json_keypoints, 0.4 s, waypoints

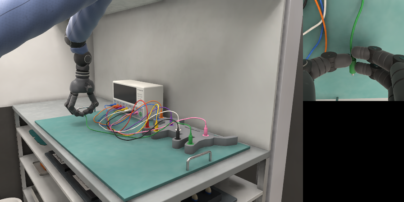R 654 -55 945, -1 10 -99, -96 28 3, 1, tips 0 -15 158, 15 5 160, -15 13 160. Base. Camera -10 -1005 1230, 76 62 -19, 63 -78 0
{"arm": {"points": [654.6, -67.1, 1063.9, 664.1, -57.9, 944.2, 643.7, -51.9, 944.9], "thumb": [0.0, -14.6, 157.9], "index": [15.2, 5.4, 159.7], "middle": [-15.2, 12.9, 160.1]}, "base": [0.0, 0.0, 0.000]}

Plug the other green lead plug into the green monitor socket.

{"arm": {"points": [706.9, -143.9, 1073.4, 714.1, -132.7, 953.7, 700.5, -118.3, 955.9], "thumb": [0.0, 4.4, 146.1], "index": [15.2, -10.6, 150.0], "middle": [-15.2, -4.2, 150.3]}}
